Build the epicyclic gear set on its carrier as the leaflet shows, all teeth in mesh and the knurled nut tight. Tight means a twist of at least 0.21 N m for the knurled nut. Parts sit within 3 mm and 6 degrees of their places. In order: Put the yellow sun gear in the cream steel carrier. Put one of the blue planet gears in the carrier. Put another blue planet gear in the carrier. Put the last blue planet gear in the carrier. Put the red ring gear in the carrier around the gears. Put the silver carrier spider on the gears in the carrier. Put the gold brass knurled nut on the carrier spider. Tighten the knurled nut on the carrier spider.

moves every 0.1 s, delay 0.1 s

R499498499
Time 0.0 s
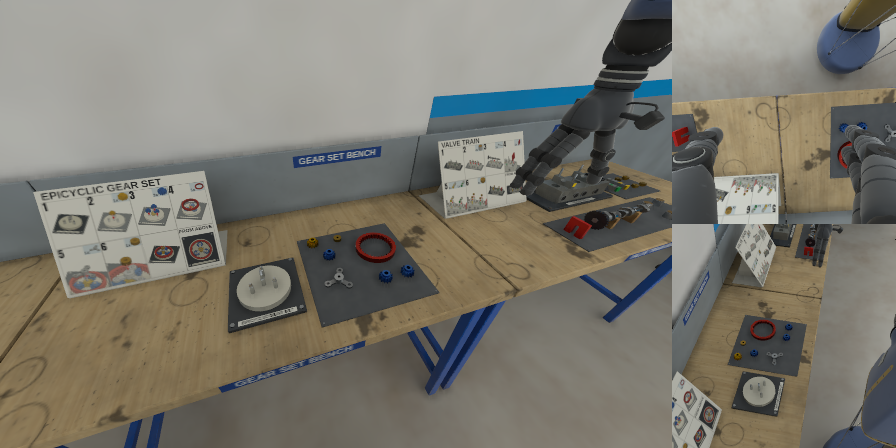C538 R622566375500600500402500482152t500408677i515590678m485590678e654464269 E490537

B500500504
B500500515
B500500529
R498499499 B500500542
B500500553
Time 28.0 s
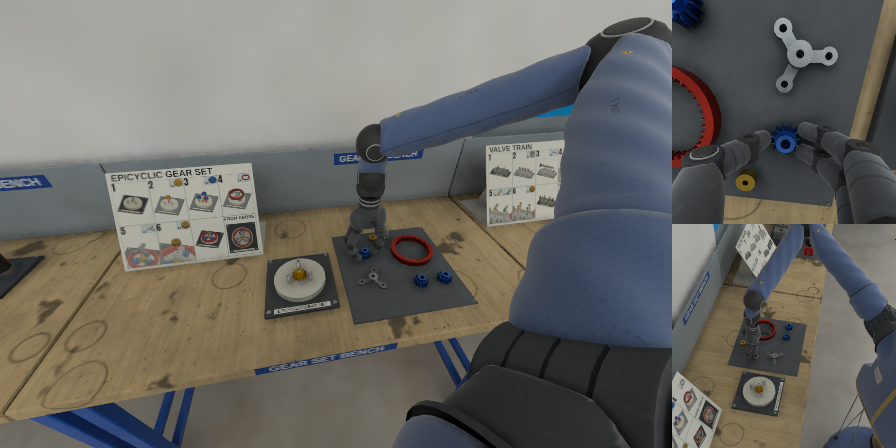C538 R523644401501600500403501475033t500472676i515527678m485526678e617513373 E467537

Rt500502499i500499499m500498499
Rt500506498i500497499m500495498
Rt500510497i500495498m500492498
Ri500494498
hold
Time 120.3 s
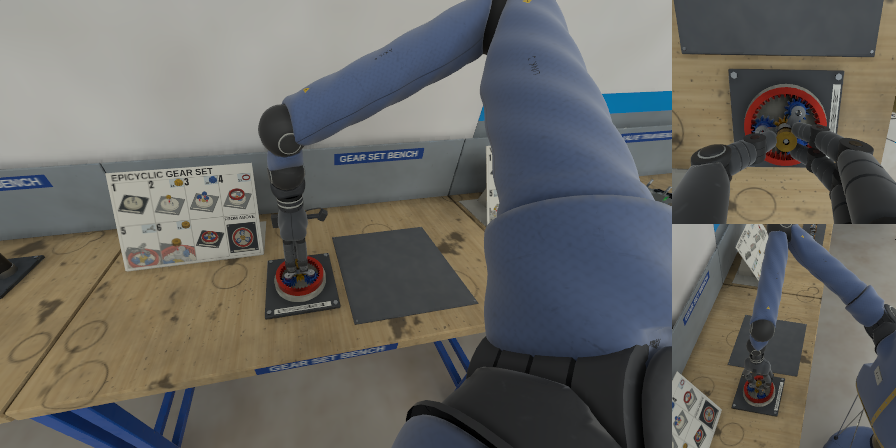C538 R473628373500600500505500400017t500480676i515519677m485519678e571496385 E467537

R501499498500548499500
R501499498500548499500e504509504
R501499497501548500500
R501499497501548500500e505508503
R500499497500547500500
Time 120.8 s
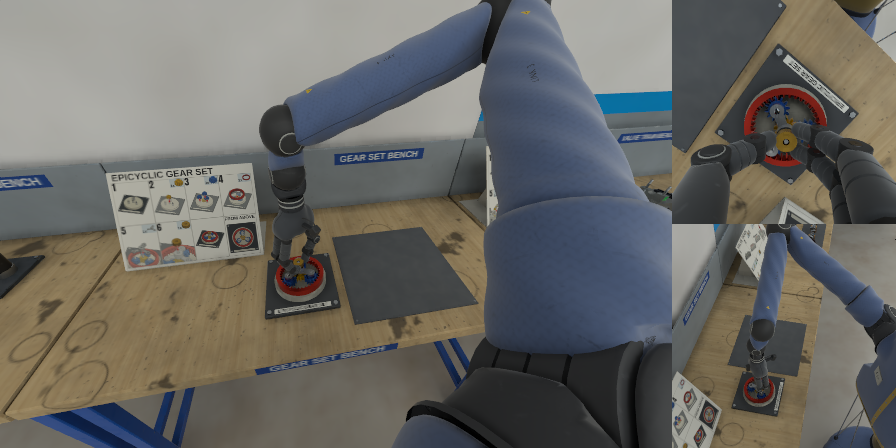C538 R473628373500600500418500442017t500480676i515519677m485519678e573500386 E467537

R500499497500547500500e504508503
R500499497500548500500
R500499497500548500500e503508503
R500499497500547500500
R499499497500547500500
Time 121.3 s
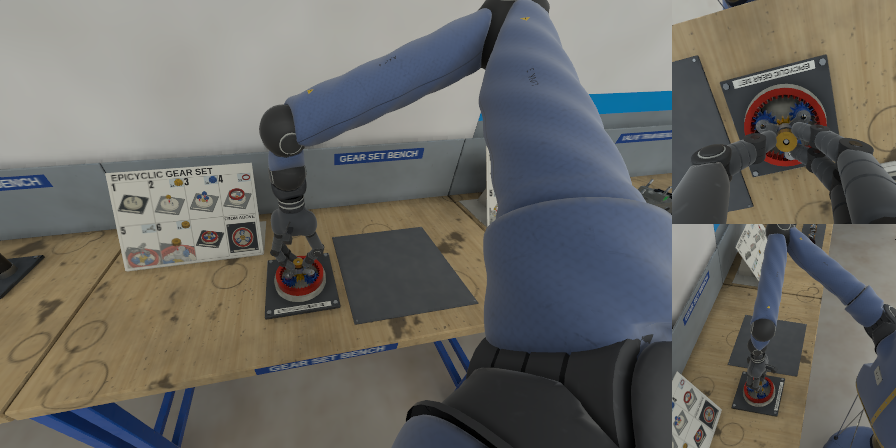C538 R473628372500600500402500520017t500480676i515519677m485519678e574502387 E467537

R499498497500545500500
R499499497500538500500i500496499m500491497
R499499498500521500500
hold
Rm500492497
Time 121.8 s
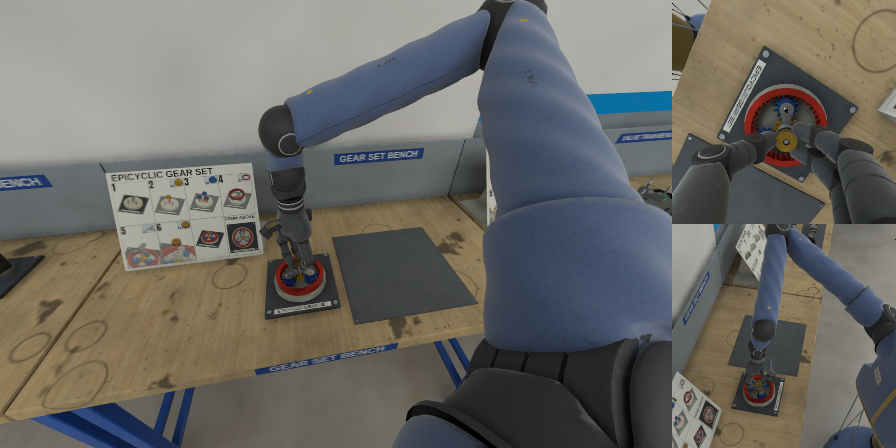C538 R473628372500600500439500579017t500480676i515519678m485519678e573502387 E467537

R500499498500500500500t500505498i500497499m500493497
Rt500506498
Rt500508498i500496499m500492497
R500498498500499500500t500505498i500497499m500494498
R500498498500498500500t500501500i500499500m500499500
R500499498500491500500t500499500i500501500m500501500
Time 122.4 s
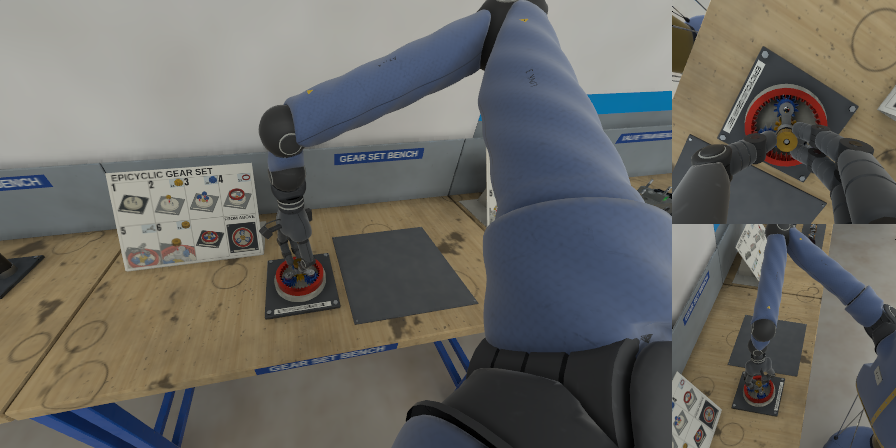C538 R473628372500600500439500579017t500480676i515520678m485520678e573502387 E467537

R500499499500473500500t500497500i500502500m500502500
R500499499500459500500t500496500i500503500m500503500e501498499
R500499500500453500500t500494500i500505500m500506500
R500498500500452500500t500494500i500506500m500508500e501499499
R500498500500453500500t500495500m500506500
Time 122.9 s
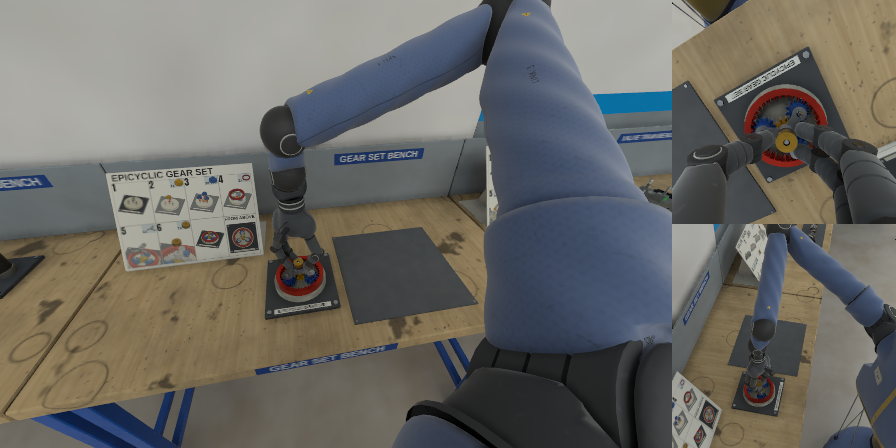C538 R473628372500600500404500527028t500474676i515525678m485525678e573500386 E467537

R500499500500453500500m500502500e500498499
R499499500500452500500
R499498500500452500500e499497498
R499498500500453500500
R499499500500453500500e499499499
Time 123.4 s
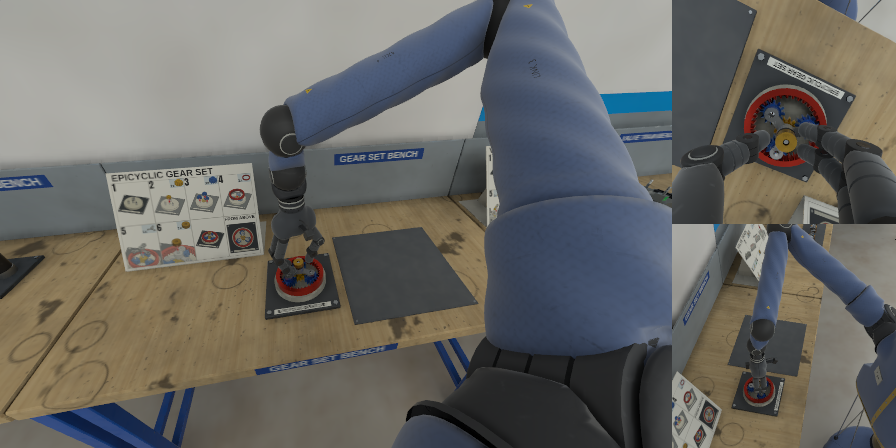C538 R473628373500600500420500440036t500470676i515528678m485529678e572497385 E467537

R498498499501452500500
R498498499501452500500e499498499
R498498499500453500500
R499499499500453500500
R499499499500452500500e499497499
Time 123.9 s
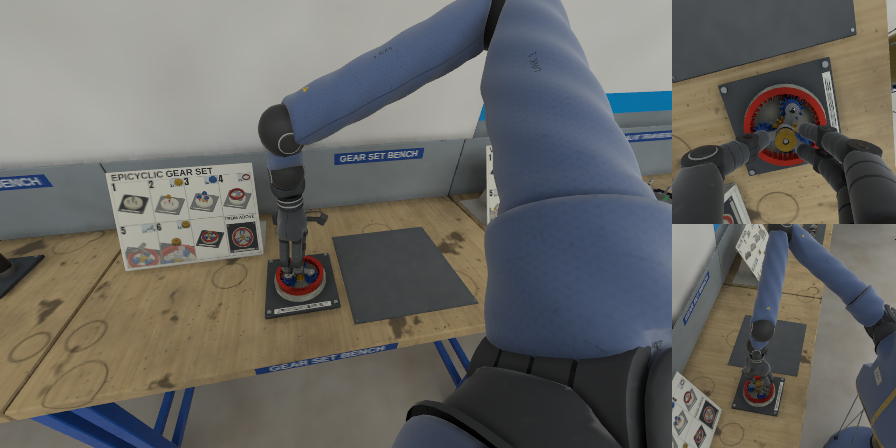C538 R473628373500600500507500400036t500470676i515528678m485529678e570493383 E467537

R498499498500452500500
R498499498500453500500e498497499
R499498498500453500500
R499498498500453500500e501498499
R499498497500453500500
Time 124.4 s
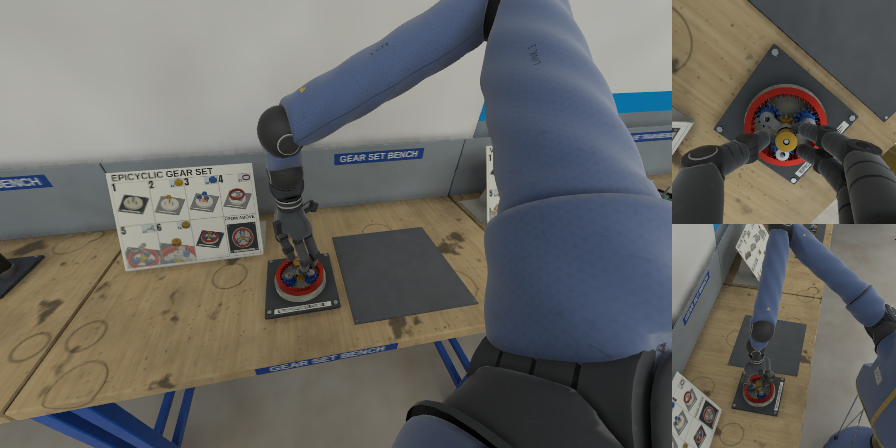C538 R472628373500600500578500437036t500470676i515528678m485529678e568491382 E467537

R499499497500452500500
R499499497500452500500e501498499
R500499497500453501500
R500498498500453501500
R500498498500452500500e499495498
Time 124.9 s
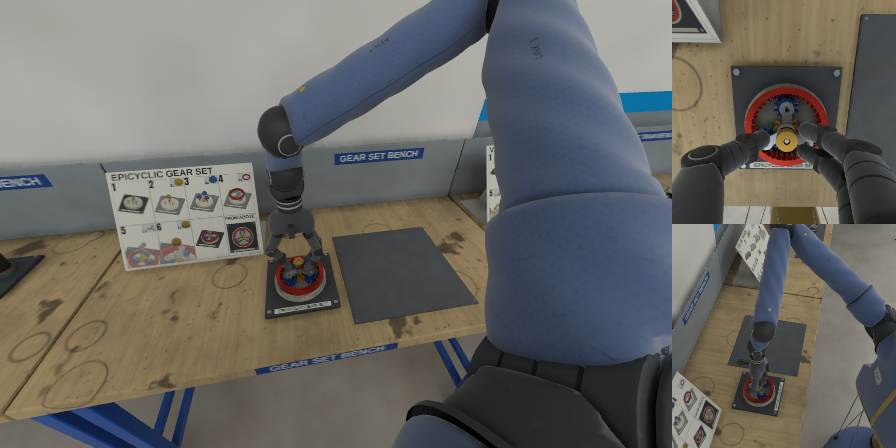C538 R472628372499600500597501523036t500470676i515528678m485529678e568488381 E467537

R500499497500452499500
R500499497500453500500i500499500m500499500e500498499
R501498498500453500500t500504500i500495500m500495500
R502498498500452500500m500495500
R501499498500454500500i500495500m500495500e504505502
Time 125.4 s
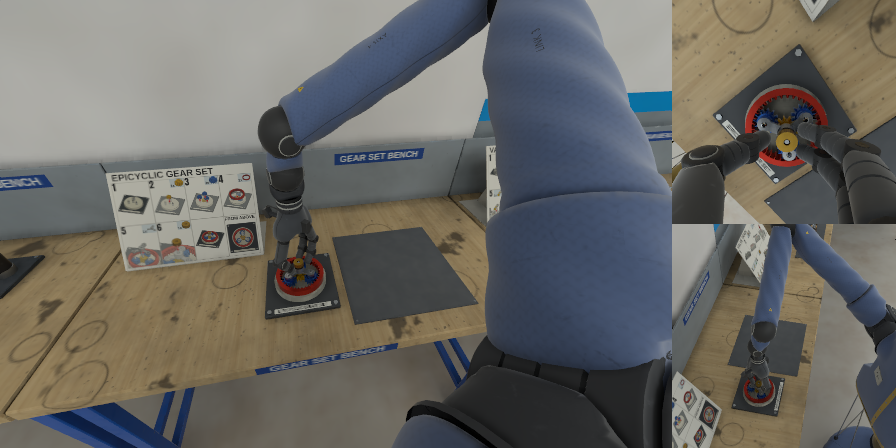C538 R472628372500600500533500594029t500473676i515525678m485525678e565483378 E467537

R500499498500460500500t500504501i500495500m500495500e511518510
R501499499500470500500i500495500m500495500
R500499499500484500500t500504500i500495500m500500499
Rt500506500i500499500m500502500
Rt500506500m500502500
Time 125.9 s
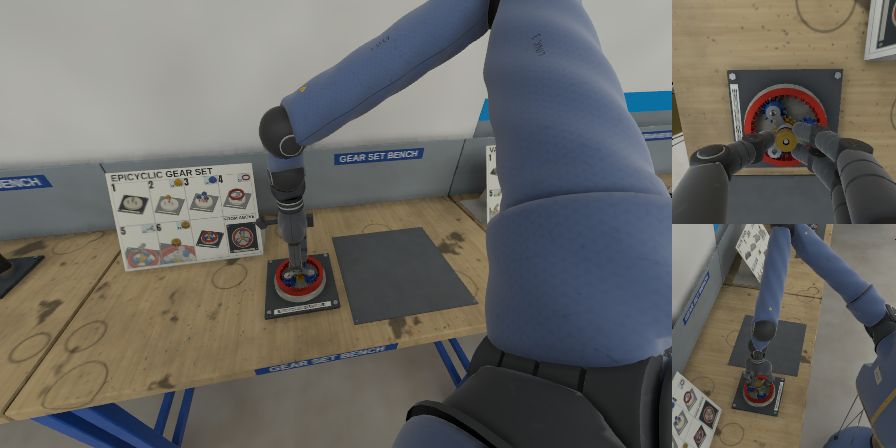C538 R473628372500600500488500599020t500478677i515520679m485522678e567487380 E467537

Rt500501499i500498499m500499500
R500498499500501500500t500505497i500492497m500494498
R500499499500504500500t500511495i500488496m500489497
R499499499500513500500t500515494i500486495m500487496e504506503
R499498498500529500500t500515494
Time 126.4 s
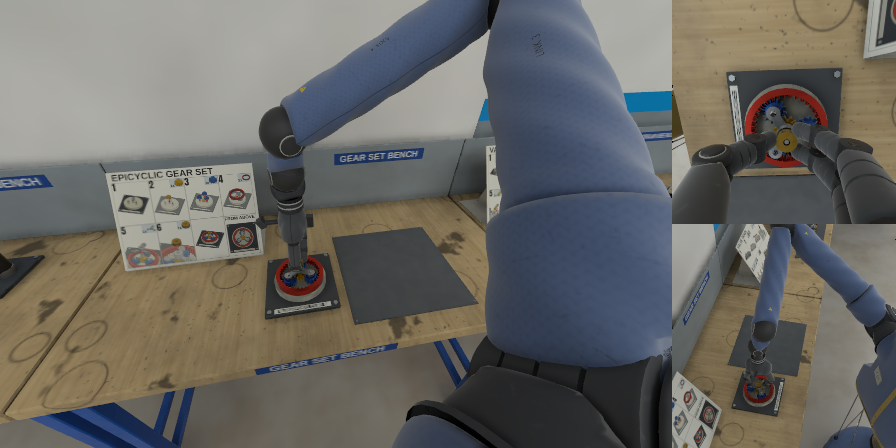C538 R473628372500600500493500600017t500480676i515519678m485520677e567487380 E467537

R499498498500542500500e503508504
R498498499500546500500t500517493i500485495m500488496
R499498499500547500500t500520491i500482493m500485494e504509505
R499498499500547500500t500521490m500484494
R499498499500547500500i500481493e503509504
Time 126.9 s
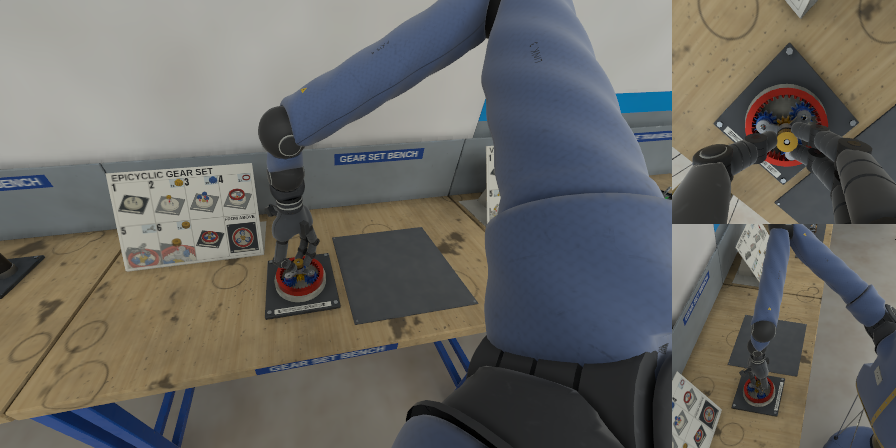C538 R472628372500600500567501574015t500481676i515519678m485519677e568490382 E467537

R499498499501547500500
R499498500501547500500e504509504
R500498500500547500500
R500498500500547500500e505509504
R500498499500547500500
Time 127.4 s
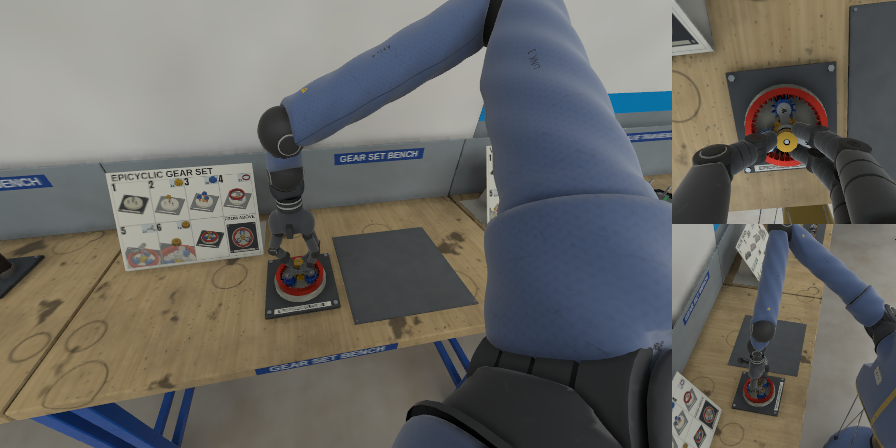C538 R472628373500600500599500485015t500481676i515518678m485519677e570494384 E467537

R500498499500547500500e503508503
R500498499500546500500
R501498499500546500500e505508503
R501498499500546500500
R501498499500541500500e504508503
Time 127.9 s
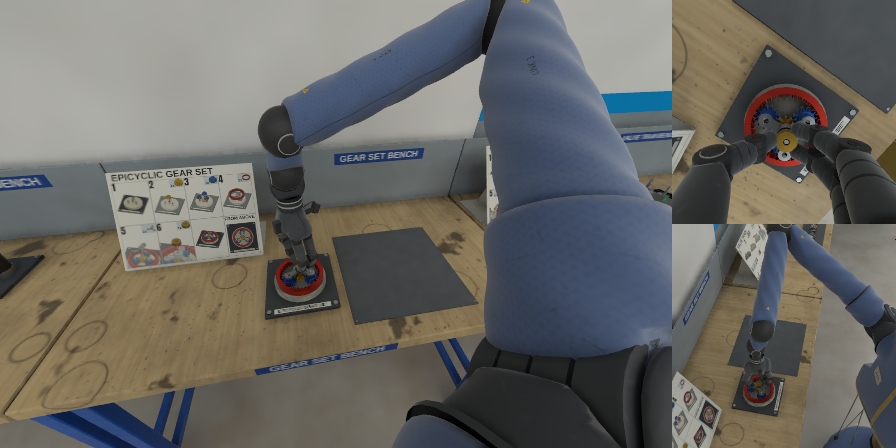C538 R472628373500600500551500414015t500481676i515518678m485518677e571496385 E467537

R500498498500534500500
R500498498500529500500e503506502
R500498498501525500500
R500498498501524500500e503506502
R500498498500524500500
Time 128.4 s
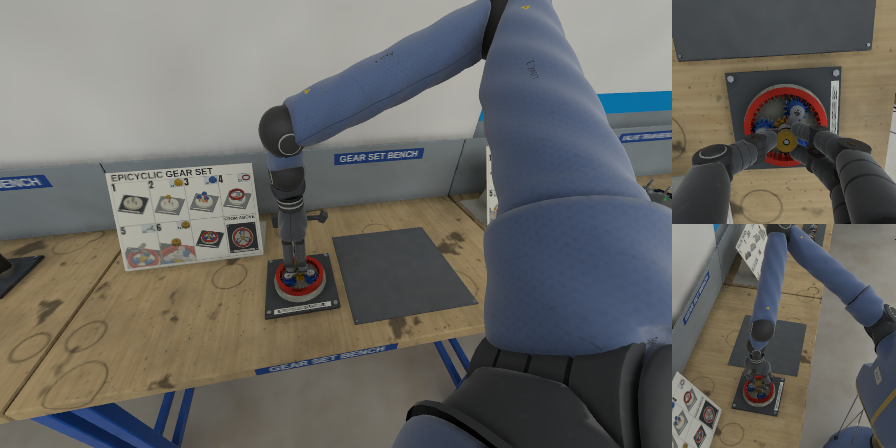C538 R473628373500600501503501400015t500481676i515518678m485518677e572498385 E467537

R500498498500523500500
R500498498500523500500e503505502
R500498498500523500500
R500498498500523500500
R500498498500523500500e503506502
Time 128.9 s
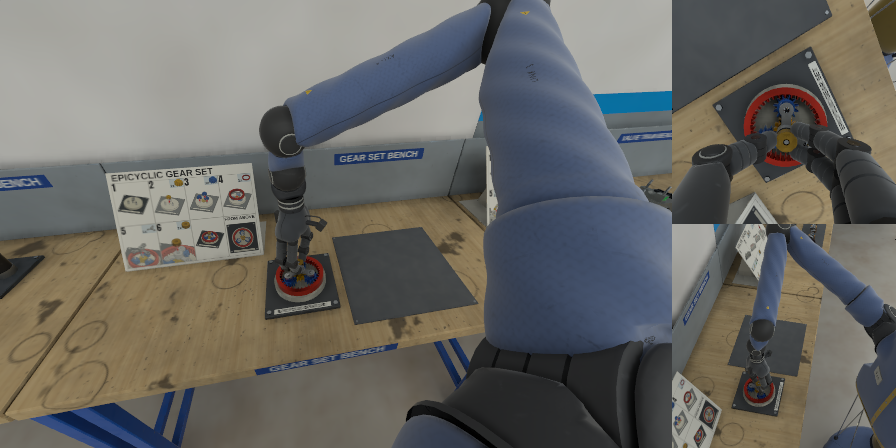C538 R473628373500600500459500409015t500481676i515518678m485518677e572499386 E467537

R500498498500524500500
R500498498500524500500
R500498498500523500500e504507502
R500498498500523500500t500520491i500483493m500487495
R500498498500523500500
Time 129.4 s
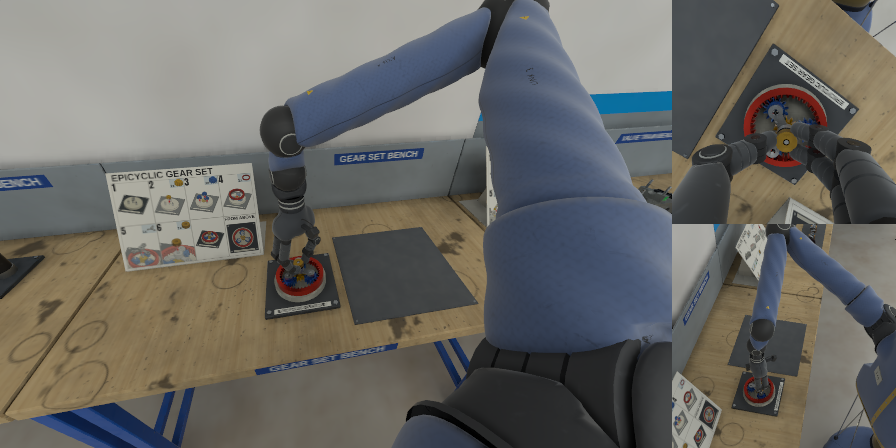C538 R473628373500600500423500436015t500481676i515518678m485518677e573501387 E467537

R500498497500523499500t500521491i500482493m500486495
R500498497500524499500t500517493i500486494m500489496e502505502
R500498498501524500500
R500498498501523500500t500519492i500484494m500487495
R500498497500523500500i500484494e499493497
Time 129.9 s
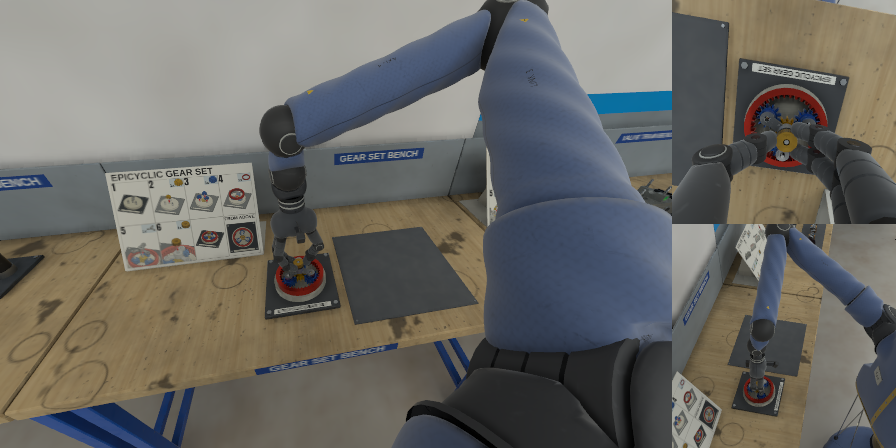C538 R473628373500600500402500480015t500480676i515518678m485519677e573502387 E467537

R499498498500524500500t500515494i500487495m500491496e499490496
R499498498500524500500
R499498498500523500500t500516493i500487495m500489496
R499498498500523500500t500518492i500485494m500487495
R499498498500523500500t500520491i500484494m500485495
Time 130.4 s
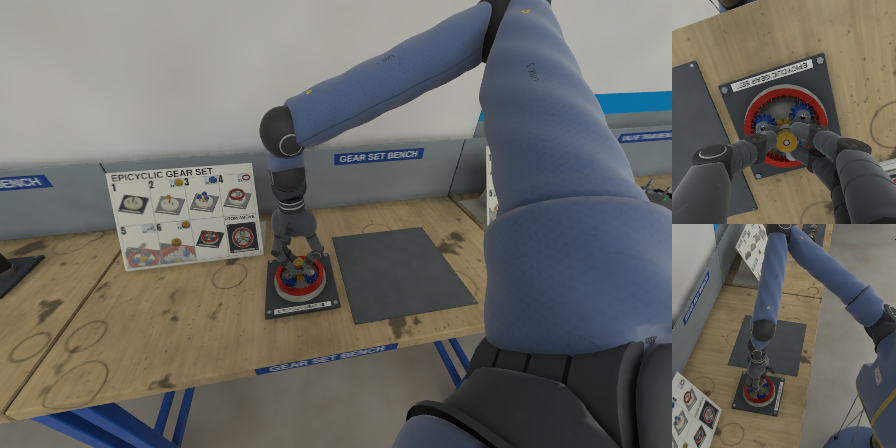C538 R473628372500600500402500520016t500480676i515518678m485519677e572499386 E467537

R499498498500518500500t500521490i500483493m500484494
R500498499501512500500i500485494
R500498500501508500500t500521491
R500499499500497500500
hold
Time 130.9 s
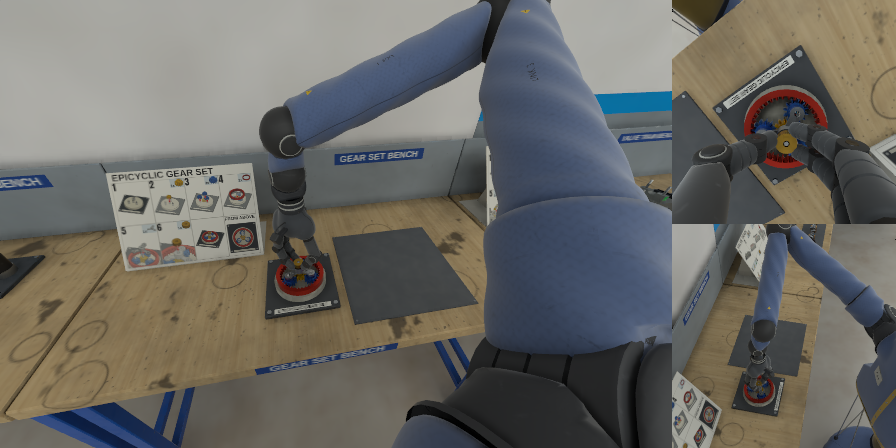C538 R473628372500600500410500543014t500481676i515515677m485520677e572499386 E467537

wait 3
Rt500512496i500492497m500490497
Rt500501500i500499500m500499500
Rt500499500i500501500m500501500
Rt500498500i500502500m500502500
R500499499t500497500i500503500m500503500
Rt500493500i500510500m500507500
Rt500492500i500512500m500508500
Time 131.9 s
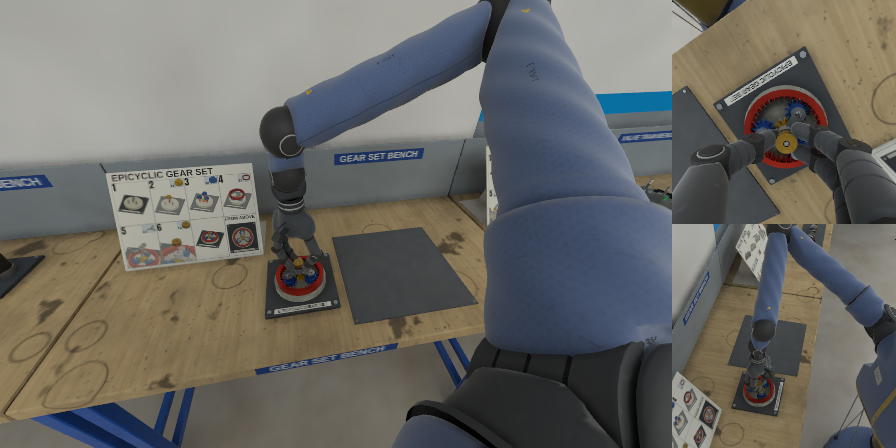C538 R473628372500600500408500539022t500477676i515519678m485523678e572499386 E467537

Ri500511500m500505500
Ri500504500m500501500
hold
R500498499500499500500
R500496500500497500500i500499500
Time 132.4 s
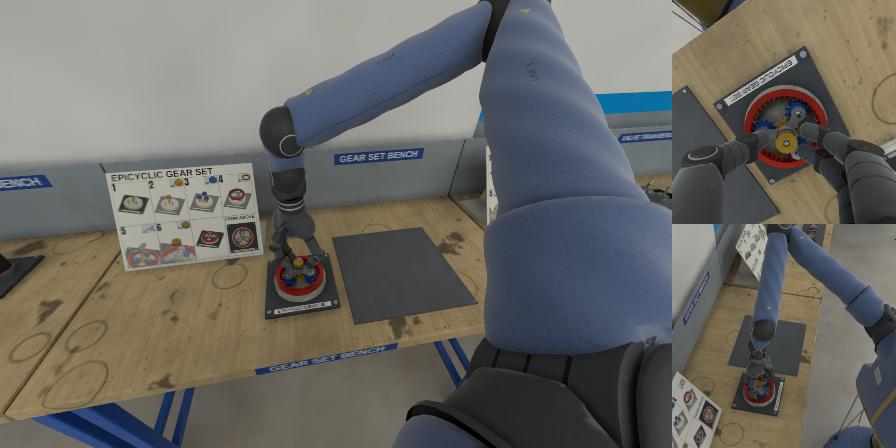C538 R473628372500600500408500539037t500470676i515530678m485529678e572499386 E467537

R500496500500487500500
R500497500500470500500e501499499
R500498500500458500500t500504500i500496500m500496500
R500499500500455500500e500499499
R499499500500460500500t500504500i500496500m500496500
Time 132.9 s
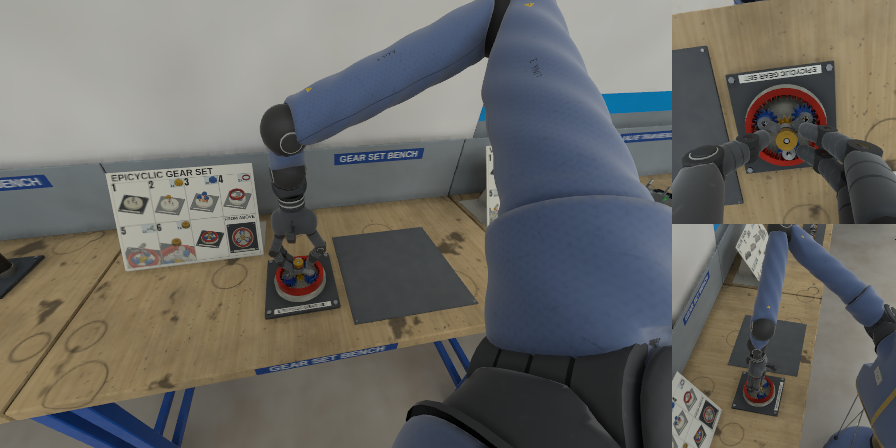C538 R474628373500600499400500491033t500472676i515527678m485527678e572497385 E467537

R499499499500476500500t500504500i500496500m500496500
Rt500504500i500496500m500496500
Rt500504500i500496500m500496500
Rt500504500i500496500m500496500
Rt500504500i500496500m500496500
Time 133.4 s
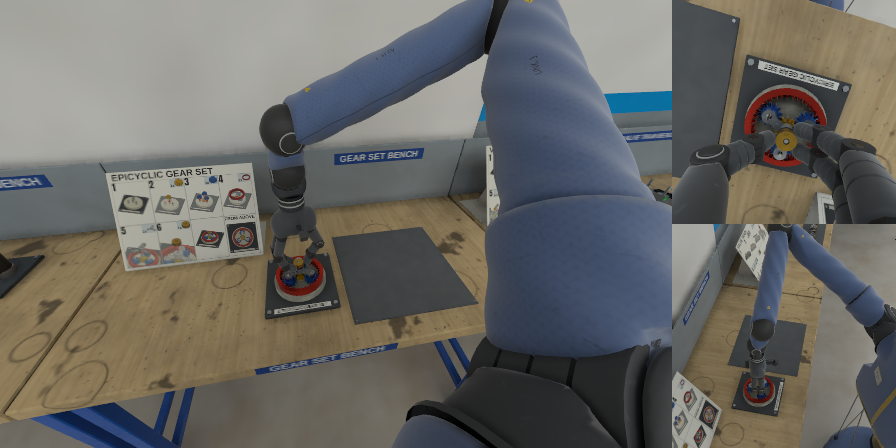C538 R473628373500600499407500462021t500478676i515521678m485522678e572496385 E467537

Rt500499500i500496500m500501500
Rt500504498i500497499m500497499
Rt500513495i500491497m500490497
R500499499500501500500t500514495m500489497
R500498499500506500500t500514495i500490496m500489496
R500498498501512500500t500514494i500489496m500489496
R499498498501514500500e502506503
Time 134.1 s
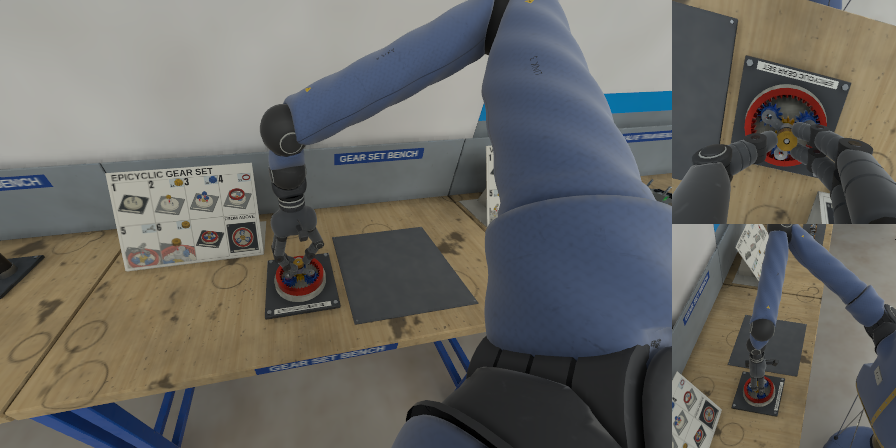C538 R473628373500600499405500468016t500481676i515519678m485519678e572496385 E467537

R499498498500514500500t500515494i500488496m500488496
R499498498500514500500t500518493i500487495m500486495
R499498498500514500500t500520491i500486494m500485494
R499498499500514500500i500486494m500483493
R499498500500514500500t500520491i500487495
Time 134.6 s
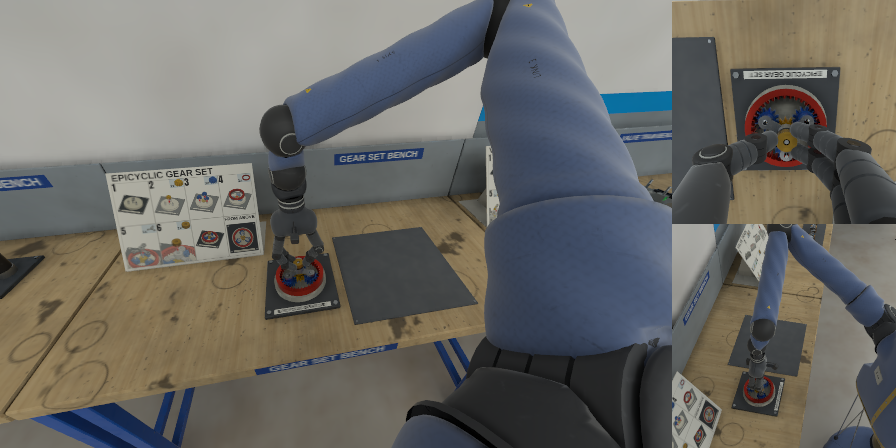C538 R473628372500600499400500491015t500481676i515517677m485520678e572497385 E467537

R499498500500514500500i500488495
R500498500500513500500e503505501
R500498500500510500500
R500498500501507500500
R499498500501506500500
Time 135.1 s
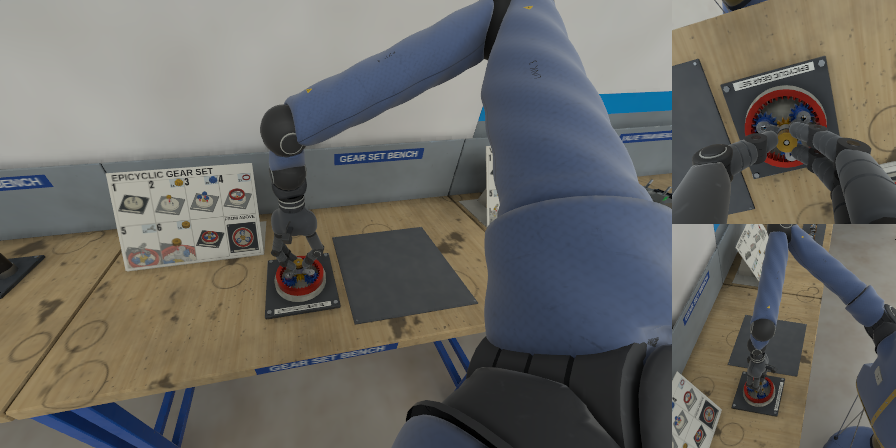C538 R473628372500600499401500515015t500481676i515516677m485520678e573498386 E467537

R499498500500506500500
R500498500500505500500
R500498500500505500500
R500498500500506500500
R500499499500499500500
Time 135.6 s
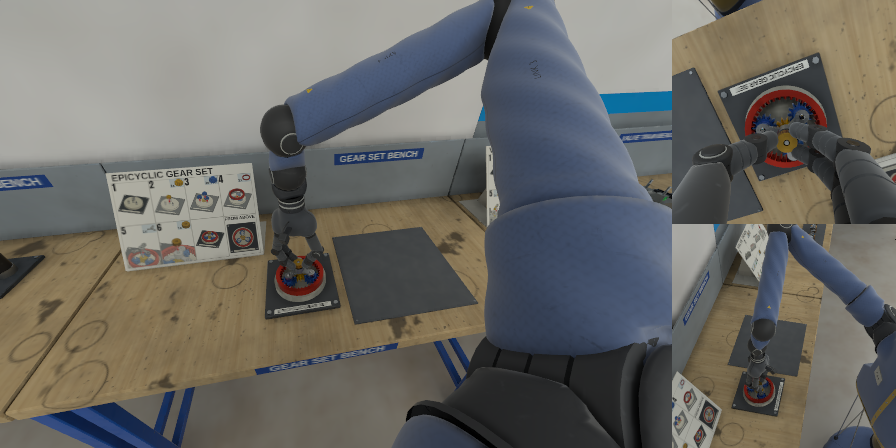C538 R473628372500600499403500523015t500481676i515516677m485521678e573498386 E467537

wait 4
Rt500512495i500493497m500488496
Rt500502499i500499499m500498499
Rt500499500i500501500m500501500
Rt500498500i500502500m500502500
Rt500497500i500503500m500503500
